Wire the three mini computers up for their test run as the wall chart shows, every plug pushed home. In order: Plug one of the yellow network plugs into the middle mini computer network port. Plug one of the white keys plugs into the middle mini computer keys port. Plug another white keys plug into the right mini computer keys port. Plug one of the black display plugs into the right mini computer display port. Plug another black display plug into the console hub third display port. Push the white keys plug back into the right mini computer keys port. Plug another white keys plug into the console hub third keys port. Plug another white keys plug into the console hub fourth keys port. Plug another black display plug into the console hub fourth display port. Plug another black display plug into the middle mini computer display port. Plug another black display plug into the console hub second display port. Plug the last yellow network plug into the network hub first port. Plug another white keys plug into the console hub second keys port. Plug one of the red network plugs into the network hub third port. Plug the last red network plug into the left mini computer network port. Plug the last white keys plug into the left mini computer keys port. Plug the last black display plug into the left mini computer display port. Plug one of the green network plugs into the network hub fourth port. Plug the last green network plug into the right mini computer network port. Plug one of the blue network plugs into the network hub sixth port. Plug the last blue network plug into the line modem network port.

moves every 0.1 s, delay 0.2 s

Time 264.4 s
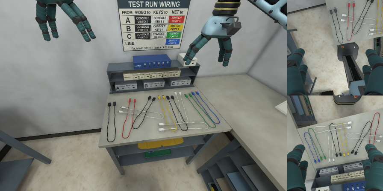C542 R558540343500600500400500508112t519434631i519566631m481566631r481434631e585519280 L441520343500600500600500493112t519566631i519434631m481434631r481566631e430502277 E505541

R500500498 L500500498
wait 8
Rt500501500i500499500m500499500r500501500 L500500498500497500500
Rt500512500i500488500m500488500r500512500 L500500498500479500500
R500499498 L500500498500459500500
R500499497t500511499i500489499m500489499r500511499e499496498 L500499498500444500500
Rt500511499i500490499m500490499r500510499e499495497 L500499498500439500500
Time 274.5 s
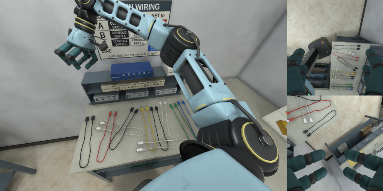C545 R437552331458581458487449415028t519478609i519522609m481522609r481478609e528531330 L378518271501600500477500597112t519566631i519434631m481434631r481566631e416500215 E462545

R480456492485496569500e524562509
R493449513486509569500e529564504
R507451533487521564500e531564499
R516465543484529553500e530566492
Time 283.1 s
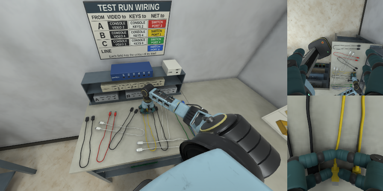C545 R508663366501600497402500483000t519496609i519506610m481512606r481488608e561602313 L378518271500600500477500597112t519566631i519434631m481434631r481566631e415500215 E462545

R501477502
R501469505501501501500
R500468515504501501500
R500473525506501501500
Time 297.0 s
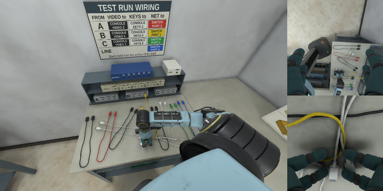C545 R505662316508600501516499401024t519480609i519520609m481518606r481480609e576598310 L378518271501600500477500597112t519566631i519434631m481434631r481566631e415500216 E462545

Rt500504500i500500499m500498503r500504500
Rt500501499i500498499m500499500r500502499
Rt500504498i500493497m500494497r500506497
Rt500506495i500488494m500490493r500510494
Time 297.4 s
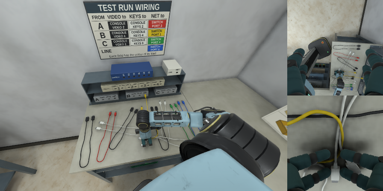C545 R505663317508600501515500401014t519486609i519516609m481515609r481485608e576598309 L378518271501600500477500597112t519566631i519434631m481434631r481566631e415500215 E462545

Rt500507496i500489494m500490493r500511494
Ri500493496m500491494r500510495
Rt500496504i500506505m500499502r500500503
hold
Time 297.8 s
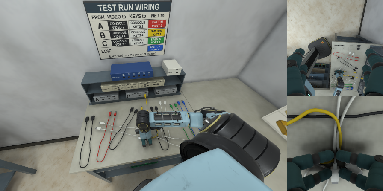C545 R505663316508600501515500401000t519492605i519506603m481513607r481487607e576598309 L378518271500600500477500597112t519566631i519434631m481434631r481566631e415500215 E462545

Rm500499502r500500504
R501502499t500498501r500501503
Ri500502502m500497500r500501503
hold
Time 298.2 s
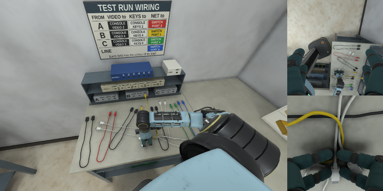C545 R505663316508600502516500401007t519488609i519511608m481514610r481486608e576598309 L378518271500600500477500597112t519566631i519434631m481434631r481566631e415500215 E462545

hold
Rm500496499
R501501499
R501498499i500501501m500496498
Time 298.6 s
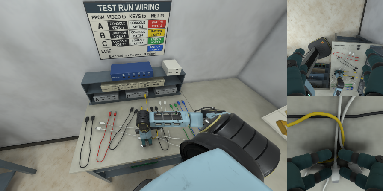C545 R505663316508600502516500401009t519487609i519513609m481514610r481487609e576598309 L378518271500600500477500597112t519566631i519434631m481434631r481566631e415500215 E462545

R500496499m500496498r500501502
R500494499
R500493499m500496497r500502500
R500494499i500500499m500496497
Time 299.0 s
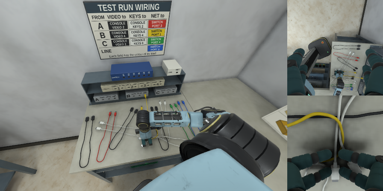C545 R505662316508600502516500401009t519487609i519513610m481514611r481486611e576598309 L378518271500600500477500597112t519566631i519434631m481434631r481566631e415500215 E462545

R500496499m500498498r500503498
Rt500505500i500494499m500495500r500508498
Ri500495500m500496501
Rt500505500i500495500m500496501r500506499
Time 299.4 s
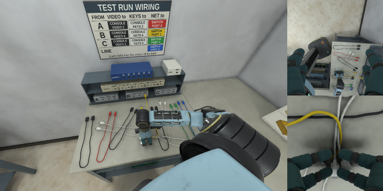C545 R505660316509600501516500401009t519487609i519513609m481510608r481488611e576598310 L378518271500600500477500597112t519566631i519434631m481434631r481566631e415500215 E462545

Rt500505500i500495500m500496501
Rt500501499i500498499m500499499r500503498
Rt500504496i500493494m500492494r500509493
Rt500502498i500496497m500495497r500506496
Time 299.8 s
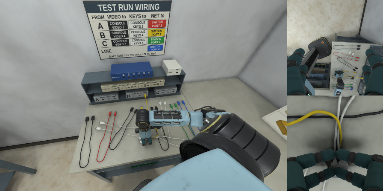C545 R505660316509600501515500401000t519493609i519508609m481507609r481494610e576598310 L378518271500600500477500597112t519566631i519434631m481434631r481566631e415500215 E462545

Rt500501500i500498499m500497499r500504498
Ri500499500m500498499r500503498
hold
Rm500498498
Rr500503497
Rm500498498
hold
Rr500502498
hold
Rm500499499
Rt500501499
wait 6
Ri500499499r500502498
hold
hold
Rt500499500i500500499m500500499r500500499
Rt500493501i500506500m500507500r500493500
Rt500488500i500513500m500514500r500485500
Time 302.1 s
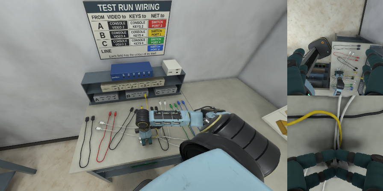C545 R505660316509600501515500401000t519494608i519507609m481507609r481494609e576598310 L378518271500600500477500597112t519566631i519434631m481434631r481566631e415500215 E462545

Rt500487500i500514501m500515501r500484500
Rm500510500r500489500
Ri500505500r500495500
Rm500501500r500499500
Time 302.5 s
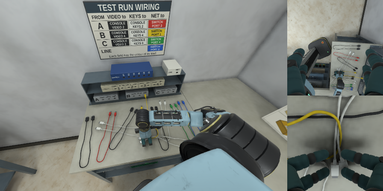C545 R505660316509600501515500401021t519481609i519519609m481520609r481480609e576598310 L378518271500600500477500597112t519566631i519434631m481434631r481566631e415500215 E462545

hold
R500496499
R500491499m500499500e500501499
R500485499i500499500r500501500
R499481499
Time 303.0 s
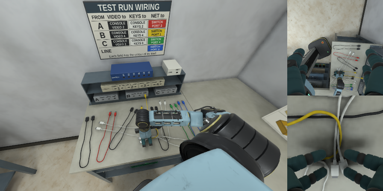C545 R505660316509600501515500401027t519479609i519522609m481522609r481478609e576598310 L378518271500600500477500597112t519566631i519434631m481434631r481566631e415500215 E462545

R499480499
R499483499
R499488499
hold
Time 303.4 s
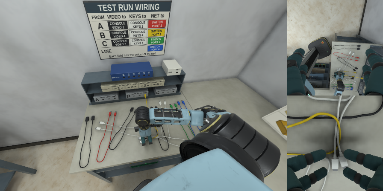C545 R505654316508600502515500401026t519479609i519521609m481522609r481479609e576597310 L378518271500600500477500597112t519566631i519434631m481434631r481566631e415500215 E462545

hold
hold
hold
R495503499504499497500t500501500i500498499m500498499r500502499
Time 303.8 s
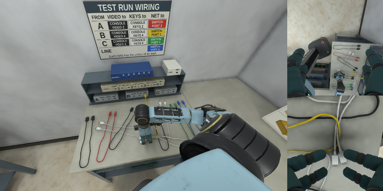C545 R504651316509600501516500401026t519479609i519521609m481522609r481479609e576597311 L378518271500600500477500597112t519566631i519434631m481434631r481566631e415500215 E462545

R490507500508499494500t500503499i500495498m500495498r500505498
R485510500511499491500t500501499i500498499m500498499r500502499
R483512501512498490500t500503499i500495498m500495498r500505498
R485514500511498491500t500500501i500502501m500501501r500499501
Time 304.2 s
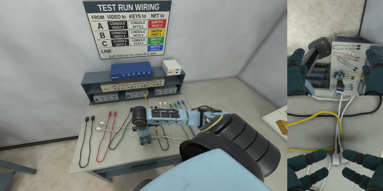C545 R502653316513599507516504401022t519480608i519518608m481519608r481481608e573599311 L378518271500600500477500597112t519566631i519434631m481434631r481566631e415500215 E462545

R489515500510498492500
R494514499507499495500
R497512499504499498500
R500509499m500501501
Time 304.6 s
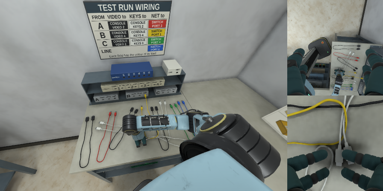C545 R498658317523595519519515403022t519481609i519519608m481519608r481481609e563604310 L378518271500600500477500597112t519566631i519434631m481434631r481566631e416500215 E462545

R502505499
R505502499
R507500499
R508500499
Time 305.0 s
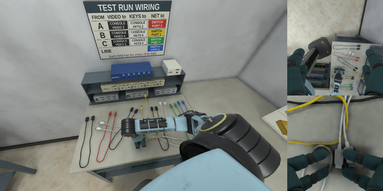C545 R498661317524595521520517403023t519481609i519520609m481520609r481481609e560605310 L378518271500600500477500597112t519566631i519434631m481434631r481566631e415500215 E462545

R509500497
R510500496499500501500
R510500494498500502500
R511501493496500504500
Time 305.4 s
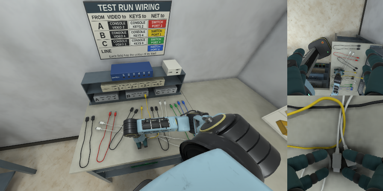C545 R500661317524595521520517403023t519481609i519520609m481520609r481481609e563605310 L378518271501600500477500597112t519566631i519434631m481434631r481566631e415500215 E462545

R512502494495499505500
R511502494495499507500
R511502494495498508500
R509502496496498507500
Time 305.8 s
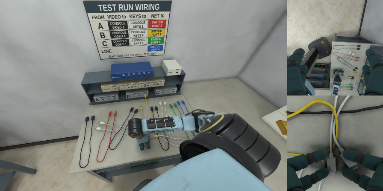C545 R504661315519597517520513403023t519481609i519520609m481520609r481481609e568603309 L378518271501600500477500597112t519566631i519434631m481434631r481566631e415500215 E462545

R506502497497497506500
R504503499495498504500i500501501r500499500
R502504500493500503500i500501502
R501504501492501501500i500502503
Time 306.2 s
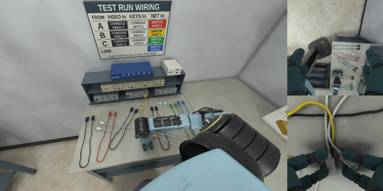C545 R506662313511599513522510403022t519481609i519519607m481520609r481481609e575599309 L378518271501600500477500597112t519566631i519434631m481434631r481566631e415500215 E462545

R501505502492501500500
Ri500503504r500499501
R500504503
R500504503499500500500i500503505r500500502
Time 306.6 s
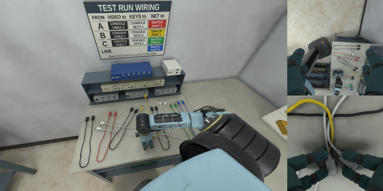C545 R506662314510599504521502402021t519481609i519518607m481520609r481480608e576597310 L378518271501600500477500597112t519566631i519434631m481434631r481566631e415500216 E462545

Ri500504505r500500501
Rr500501500
Ri500504505
Ri500501502
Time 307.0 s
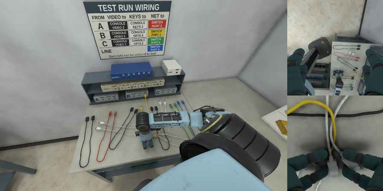C545 R506663314510599502521500402023t519481609i519520609m481520609r481480609e576597311 L378518271500600500477500597112t519566631i519434631m481434631r481566631e415500216 E462545

hold
hold
Ri500500499
R501500500500499499500r500499501
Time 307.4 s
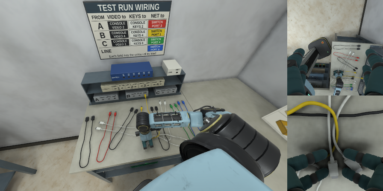C545 R506663314510600502521500402024t519481609i519521611m481519609r481481609e576597310 L378518271500600500477500597112t519566631i519434631m481434631r481566631e415500215 E462545

R502500501501497499500i500499499
R504499502501496499500i500499499
R506499503501495500500i500499499
R507500503500494500500i500499499
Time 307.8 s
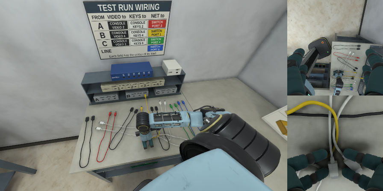C545 R506663314510599502523500403024t519481609i519521611m481519609r481481609e576597310 L378518271500600500477500597112t519566631i519434631m481434631r481566631e415500215 E462545

R507501503500494500500
R505501502500495500500
R503502501r500499500
R502503500
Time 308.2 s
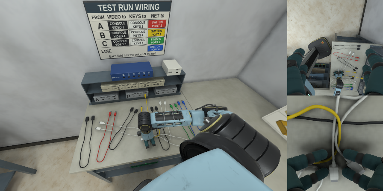C545 R508663316510599503529500404023t519481609i519520610m481520609r481481609e578595311 L378518271500600500477500597112t519566631i519434631m481434631r481566631e415500215 E462545

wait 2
Rm500501502
Rt500505500i500494499m500496501r500504501
hold
Rt500505500m500496501r500504501
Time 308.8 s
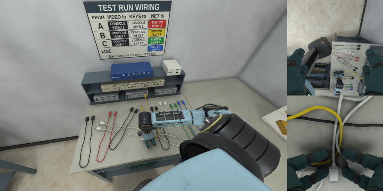C545 R508663316509599504531500405023t519481609i519520610m481519608r481480608e578595311 L378518271501600500477500597112t519566631i519434631m481434631r481566631e415500215 E462545

Rt500503500i500497500m500496501r500504501
Rt500501499i500498499m500499500r500502500
Rt500504497i500494496m500495497r500505497
Rt500506496i500490494m500491495r500509495
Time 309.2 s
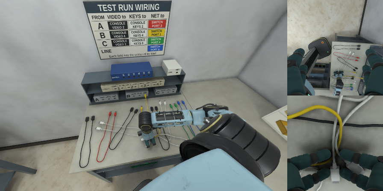C545 R508663316509599504531501405012t519486609i519514609m481515608r481485608e578595311 L378518271500600500477500597112t519566631i519434631m481434631r481566631e415500215 E462545

Ri500492495
Rt500503499i500495498
Rt500495504i500506505m500500502r500501502
Ri500508505r500502502
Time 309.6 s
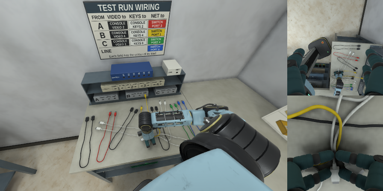C545 R508663316510599504531500405000t519491606i519508605m481513607r481486607e578595311 L378518271500600500477500597112t519566631i519434631m481434631r481566631e415500215 E462545

Ri500508505m500500502r500502502
R501500499t500499501m500499502r500502502
R501498499i500501500r500503502
R500496499i500498499
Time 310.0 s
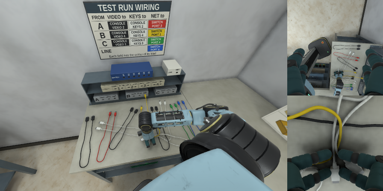C545 R508663316509599504531501405010t519487609i519513609m481514609r481486609e578595311 L378518271500600500477500597112t519566631i519434631m481434631r481566631e415500215 E462545

R500494499t500501499
R500493499m500497499r500503499
R500493499
R500495499m500496498r500503497
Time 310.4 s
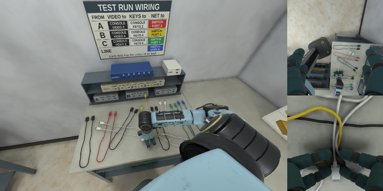C545 R509662316510599504531500405010t519487610i519514610m481515611r481486612e578594311 L378518271500600500477500597112t519566631i519434631m481434631r481566631e415500215 E462545

Rr500504497
Rm500495497r500504496
Rt500505500i500495499m500496497r500504497
Rm500497498r500502498
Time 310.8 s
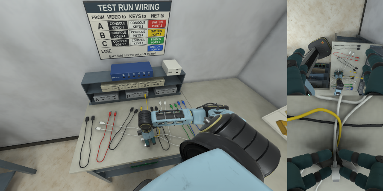C545 R508660316510599504531500405009t519487609i519513610m481515611r481486611e578594312 L378518271500600500477500597112t519566631i519434631m481434631r481566631e415500215 E462545

Rt500505500i500495499m500498498
Rt500505500i500495500
Ri500495500r500502498
Rt500502498i500497498m500493496r500506496
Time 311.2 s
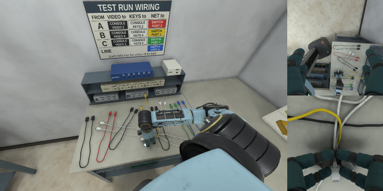C545 R508660316510599504531500405000t519493609i519508609m481515611r481486610e578594312 L378518271500600500477500597112t519566631i519434631m481434631r481566631e415500215 E462545

Rt500501498i500498498m500494497r500506497
Rt500505495i500492493m500488492r500512492
Rt500509492i500486488m500482486r500518486
Rt500511490i500484484m500479482r500521482
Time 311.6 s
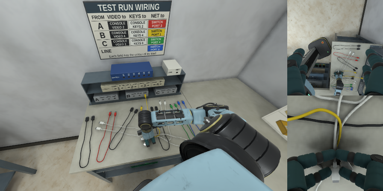C545 R508660316510599504531500405000t519494609i519507609m481514610r481486610e578594312 L378518271500600500477500597112t519566631i519434631m481434631r481566631e415500215 E462545

Rt500510491i500485485
Rt500509492i500486486
R500496500t500506495i500490491m500483487r500516487
R500491502t500503498i500495495m500488492r500512492
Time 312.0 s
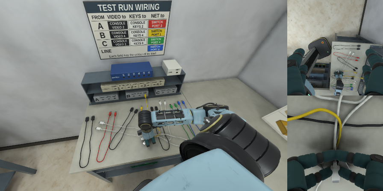C545 R508660316510599504531500405000t519495607i519505607m481513610r481488610e578594312 L378518271500600500477500597112t519566631i519434631m481434631r481566631e415500215 E462545

R499486507500502500500t500499499i500499498m500492495r500508495
R499482514500507500500t500497501i500503501m500495498r500504498
R498481522500514501500i500502500r500505497
R497483531500522502500m500495497
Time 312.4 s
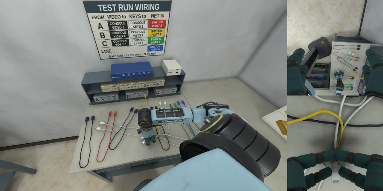C545 R508657317510599503530500404000t519494607i519506607m481513610r481487610e578593312 L378518271500600500477500597112t519566631i519434631m481434631r481566631e415500215 E462545

R496486537500530503500t500504497i500494495m500488492r500512492e494502503
R495488540500537503500t500509493i500487489m500482485r500518485
R495490540500541503500t500510491i500485487m500479481r500521481
R494491539501542503500t500506495i500491492m500483486r500517486
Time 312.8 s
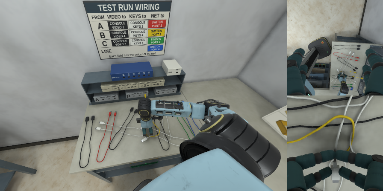C545 R507652328508600501502500400000t519494607i519506606m481513611r481487610e578592314 L378518271500600500477500597112t519566631i519434631m481434631r481566631e415500215 E462545

R493493537502543503500t500502498i500496497m500487491r500513491
R492494537502543503500t500499501i500501500m500492495r500508495
R491494538503543503500t500497502i500504502m500495497r500504497
R491494539503543503500i500504502m500495497r500505497
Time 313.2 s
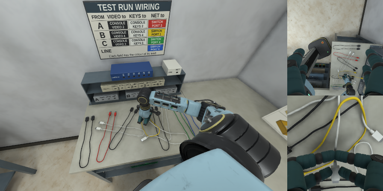C545 R504649342504600498454500411000t519494606i519505605m481513610r481487610e574594315 L378518271500600500477500597112t519566631i519434631m481434631r481566631e415500215 E462545

R490495542504543503500
R489497545504543502500t500504497i500494496m500488492r500512492
R488499548504540501500t500509493i500487489m500482485r500518485
R488503548504536501500t500511492i500485487m500479482r500521482
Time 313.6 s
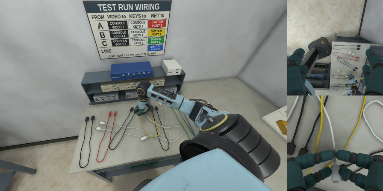C545 R500647358500600499413500452000t519492607i519508607m481513610r481487610e564597317 L378518271500600500477500597112t519566631i519434631m481434631r481566631e415500215 E462545

R489507545504526501500t500507495i500489491m500481484r500519484
R491509539503515500500t500503498i500494496m500485489r500515489
R494510532t500500499i500499499m500489493r500511493
R496508524t500497502i500503502m500494497r500506497
